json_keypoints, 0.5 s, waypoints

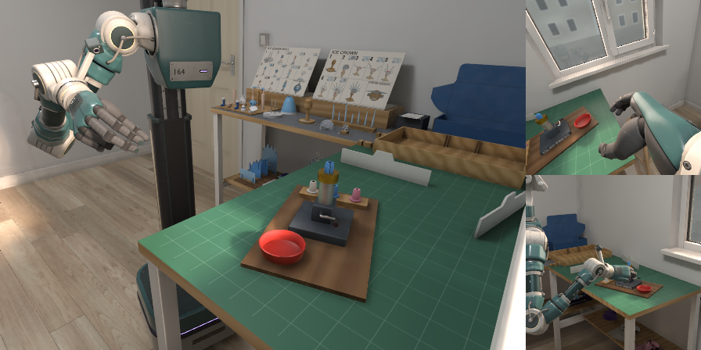R 459 -227 1004, 39 70 -60, 91 -39 13, 63, tips 15 8 124, 23 86 126, 7 86 125, -10 40 66, -21 39 60. Camera 1063 -342 1179, -77 51 -39, 54 84 4
{"arm": {"points": [413.0, -311.6, 1075.3, 421.4, -211.1, 998.2, 497.4, -243.7, 1009.0], "thumb": [15.3, 7.5, 124.5], "index": [23.5, 85.6, 125.6], "middle": [6.6, 86.2, 125.3], "ring": [-9.8, 40.1, 66.5], "little": [-21.4, 38.9, 59.7]}}

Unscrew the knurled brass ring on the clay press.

{"arm": {"points": [531.2, -127.5, 1097.9, 515.6, -47.0, 1001.6, 593.4, -60.1, 1010.9], "thumb": [15.3, 9.0, 124.5], "index": [23.5, 83.9, 125.6], "middle": [6.0, 84.7, 125.3], "ring": [-9.8, 40.0, 66.3], "little": [-20.4, 38.9, 59.7]}}
